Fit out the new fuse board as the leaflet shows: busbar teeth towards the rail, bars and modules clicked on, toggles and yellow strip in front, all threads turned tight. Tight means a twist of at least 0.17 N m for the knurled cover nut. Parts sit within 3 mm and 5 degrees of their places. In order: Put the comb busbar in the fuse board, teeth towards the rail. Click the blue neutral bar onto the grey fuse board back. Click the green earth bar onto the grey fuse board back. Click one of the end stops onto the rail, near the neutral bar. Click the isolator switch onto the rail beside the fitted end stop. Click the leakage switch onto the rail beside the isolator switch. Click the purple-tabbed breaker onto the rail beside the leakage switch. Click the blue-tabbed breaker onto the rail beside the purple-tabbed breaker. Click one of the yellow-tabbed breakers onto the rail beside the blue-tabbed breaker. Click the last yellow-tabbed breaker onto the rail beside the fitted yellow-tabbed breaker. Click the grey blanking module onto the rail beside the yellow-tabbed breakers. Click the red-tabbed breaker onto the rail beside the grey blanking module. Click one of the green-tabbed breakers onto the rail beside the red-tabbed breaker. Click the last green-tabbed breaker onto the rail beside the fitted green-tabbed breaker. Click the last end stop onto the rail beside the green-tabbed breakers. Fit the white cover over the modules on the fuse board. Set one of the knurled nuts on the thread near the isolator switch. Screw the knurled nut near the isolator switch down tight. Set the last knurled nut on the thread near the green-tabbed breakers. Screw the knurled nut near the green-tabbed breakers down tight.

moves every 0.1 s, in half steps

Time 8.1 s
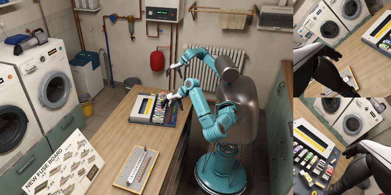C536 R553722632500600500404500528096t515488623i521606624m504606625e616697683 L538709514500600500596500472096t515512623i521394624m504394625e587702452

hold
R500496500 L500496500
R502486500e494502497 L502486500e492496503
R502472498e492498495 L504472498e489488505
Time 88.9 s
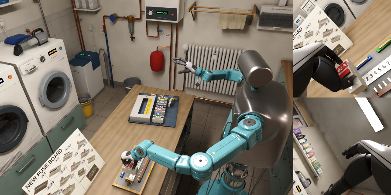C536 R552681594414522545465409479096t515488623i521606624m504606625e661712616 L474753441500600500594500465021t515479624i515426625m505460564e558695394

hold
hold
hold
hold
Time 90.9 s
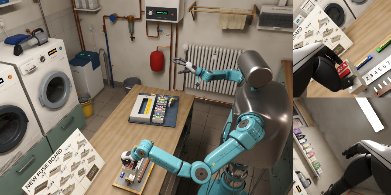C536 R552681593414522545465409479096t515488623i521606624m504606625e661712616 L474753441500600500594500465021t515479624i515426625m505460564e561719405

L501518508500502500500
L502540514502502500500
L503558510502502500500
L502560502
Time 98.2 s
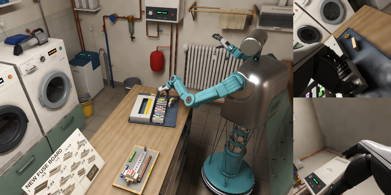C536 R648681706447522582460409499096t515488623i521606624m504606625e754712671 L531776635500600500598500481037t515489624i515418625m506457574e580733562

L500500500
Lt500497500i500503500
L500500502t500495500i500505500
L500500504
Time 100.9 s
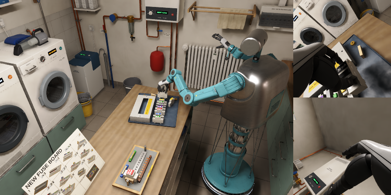C536 R648681706447522582460409499096t515488623i521606624m504606625e754712672 L530759636500600500598500481021t515479624i516426625m505460564e577729563

L469432472500530500500e460474463
L451454452498534500500
L436470439500536500500
L429486432500542498500
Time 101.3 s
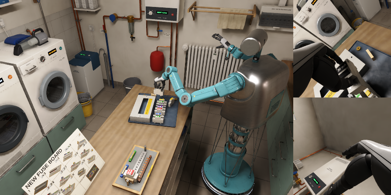C536 R647681706447522582460409499096t515488623i521606624m504606625e754712672 L521748627500600500591500458021t515479624i516426625m505460564e568725552

L429496432500546498500
L432504436500546500500
L438508441500542500500
L451508452502532500500
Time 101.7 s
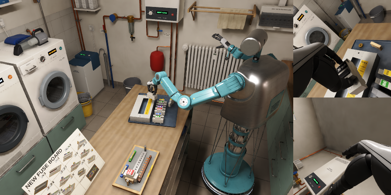C536 R648681706447522582460409499096t515488623i521606624m504606625e754712671 L506749613501600500572499430021t515479624i516426625m505460564e563720540

L465506466502524502500
L482504482
L494500495500504500500
L500500500
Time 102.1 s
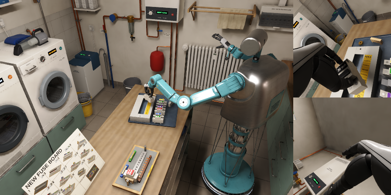C536 R648681706447522582460409499096t515488623i521606624m504606625e754712672 L501750609500600500564500423021t515479624i516426625m505460564e562719537

hold
hold
hold
B499503503
B497511513
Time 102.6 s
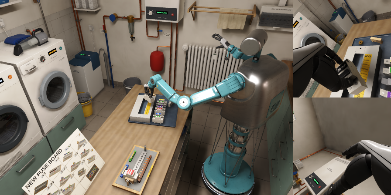C536 R646681705447522582460408499096t515488623i521606624m504606625e753712671 L501750607500600500564500423021t515479624i516426625m505460564e562719536

B494523526
B490535540
B486544551
B483552560
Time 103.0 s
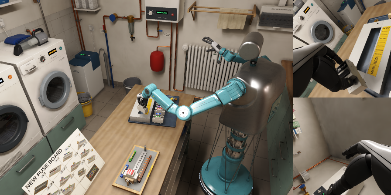C536 R618681684436522574460409493096t515488623i521606624m504606625e732712666 L487750568500600500574500433021t515479624i516426625m505460564e558719511

B481557566
B480559569
B480558569
B481556566
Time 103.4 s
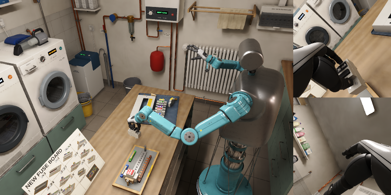C536 R580681644422522559462409485096t515488623i521606624m504606625e696712651 L477750502500600501586500450021t515479624i516426625m505460564e558719462

B483552560
B486544552
B489535541
B493525529
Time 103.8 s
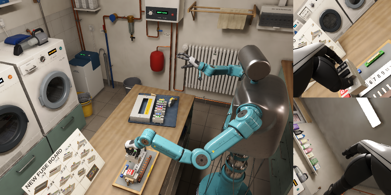C536 R560680611414522547465409479096t515488623i521606624m504606625e671712634 L478750455500600501593500463021t515479624i516426625m505460564e565719425

B497513515
hold
hold
L502496504498500500500
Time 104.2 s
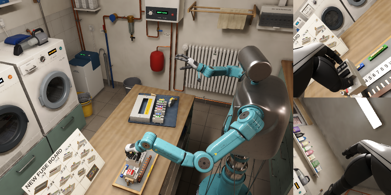C536 R558681609414522545465409479096t515488623i521606624m504606625e667712631 L479750452500600500593500464021t515479624i516426625m505460564e567719419

L500498498
hold
hold
hold
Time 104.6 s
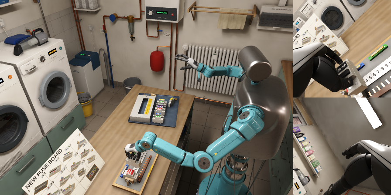C536 R558681608414522545465409479096t515488623i521606624m504606625e667712631 L479750451500600500593500464021t515479624i516426625m505460564e567719419

hold
hold
hold
L498522500500498500500
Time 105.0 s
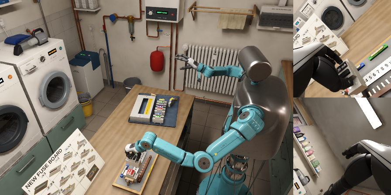C536 R558681608414522545465409479096t515488623i521606624m504606625e667712631 L479750451500600500594500465021t515479624i516426625m505460564e567719419

L494548499502496500500
L496570500
L498574498
L500560498
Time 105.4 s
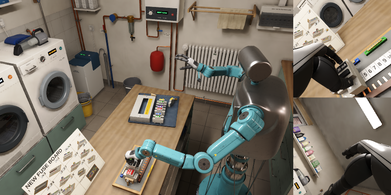C536 R558681608414522545465409479096t515488623i521606624m504606625e667712631 L478765451500600501594500466021t515479624i516426625m505460564e568723421

L502538500
L500518500
L500506500
hold
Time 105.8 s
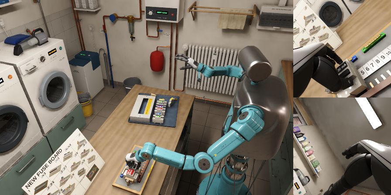C536 R558681608414522545465409479096t515488623i521606624m504606625e667712631 L478769451500600501594500466021t515479624i516426625m505460564e569725422

hold
L498498498
L498502496
L498506498
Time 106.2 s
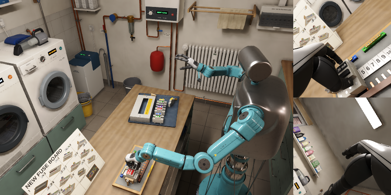C536 R558681608414522545465409479096t515488623i521606624m504606625e667712631 L478769451500600501594500466021t515479624i516426625m505460564e569724422

L500510500
L500512502
L500516500
L500518500
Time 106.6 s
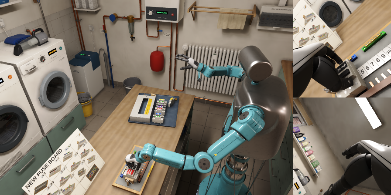C536 R558681608414522545466409479096t515488623i521606624m504606625e667712631 L478771451500600501594501466021t515479624i516427625m505460564e569725423

L500522500
L500522500
L502522500
hold
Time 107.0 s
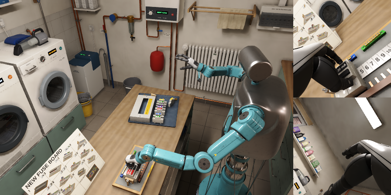C536 R558681608414522545466409479096t515488623i521606624m504606625e667712631 L477772451499600501594501466021t515479624i516427625m505460564e569725423

L502514500
L500508500
L500500500
hold
L502500500
hold
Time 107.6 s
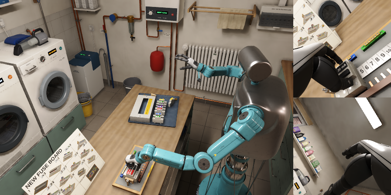C536 R558681608414522545465409479096t515488623i521606624m504606625e667712631 L478772451500600501594500466021t515479624i516427625m505460564e569725423

L500500500
hold
Lt504468490i504533489
Lt501489498i501512498
L502498502t499500500i498500500
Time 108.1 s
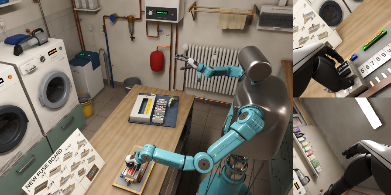C536 R558681608414522545465409479096t515488623i521606624m504606625e667712631 L477771450500600501594500467022t517480624i519426626m505460564e569725423

L502498504t498501500i497499500
L500492502t499502500i498499500
L500466500t500502500i500498500
L502438502500498500500t500506500i499495500m500500502
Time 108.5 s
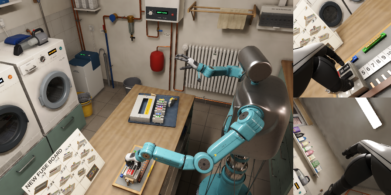C536 R558681608414522545465409479096t515488623i521606624m504606625e667712631 L478767451500600501594500466026t515483624i516423626m505460564e569724422

L516432522500480500500t500509500i499491500m501499505
L531442544500462500500t500506500i499494500m501498507
L549466570498452500500t500502500i499499500m501498507
L561490587498448498500m500498505
